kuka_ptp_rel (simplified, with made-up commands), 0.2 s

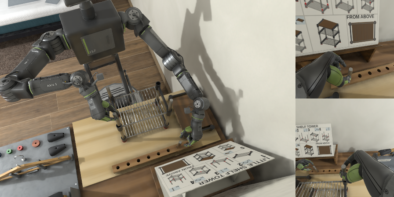R joints 102 42 -88 118 56 -71 120, 523 -60 371, 25 57 -79, 92 -40 0, 3, tips 16 33 124, 17 58 125, 7 45 63, -10 43 56, -21 40 52. L joints 61 25 -37 37 81 -54 -2, 700 232 142, -2 -59 -81, -100 3 0, 18, tips 15 -23 124, 16 -70 125, 6 -43 74, -10 -40 66, -22 -39 59. Torso joints 459. Base. Camera 916 -64 1208, -44 18 -88, 40 92 -1

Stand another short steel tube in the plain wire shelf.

R: PTP_REL {A1 -0.36, A2 0.05, A3 -0.14, A4 -0.06, A5 -0.42, A6 0.24, A7 0.02}
R: GRIP(0.0)
L: PTP_REL {A1 -0.45, A2 -1.01, A3 0.01, A4 -0.82, A5 -0.19, A6 1.03, A7 -0.48}
L: GRIP(10.4)
L: SET_thumb({thumb_x -0.8, thumb_y -3.1, thumb_z -1.1})
L: SET_index({index_x -0.8, index_y 2.2, index_z -1.1})
L: SET_middle({middle_x 0.0, middle_y 0.1, middle_z -0.4})
L: SET_ring({ring_x 0.0, ring_y 0.0, ring_z -1.1})
L: SET_little({little_x 1.0, little_y 0.0, little_z -0.1})
